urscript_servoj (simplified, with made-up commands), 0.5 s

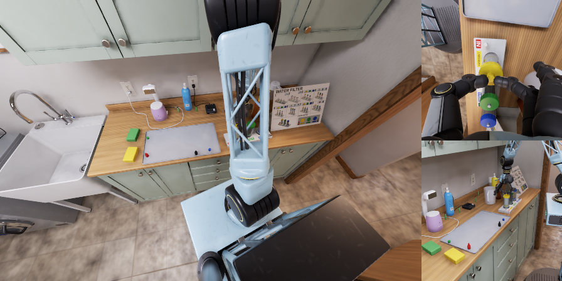R joints -4 23 -38 128 23 36 -39, 492 -238 1054, 0 -1 -100, 98 -19 0, 9, tips 0 -19 159, 30 95 176, 0 14 161, -30 95 176. Torso joints 591. Camera 7 173 1732, 53 -24 -81, -41 -91 0
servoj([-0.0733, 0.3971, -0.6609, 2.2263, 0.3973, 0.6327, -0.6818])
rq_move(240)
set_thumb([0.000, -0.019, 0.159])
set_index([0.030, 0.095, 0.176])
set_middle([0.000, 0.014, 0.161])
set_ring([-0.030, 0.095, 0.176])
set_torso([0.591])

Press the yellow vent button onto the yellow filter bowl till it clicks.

servoj([-0.0764, 0.3936, -0.6640, 2.2245, 0.3933, 0.6369, -0.6779])
rq_move(236)
set_thumb([0.000, -0.020, 0.159])
set_index([0.030, 0.095, 0.175])
set_ring([-0.030, 0.094, 0.176])
set_torso([0.592])
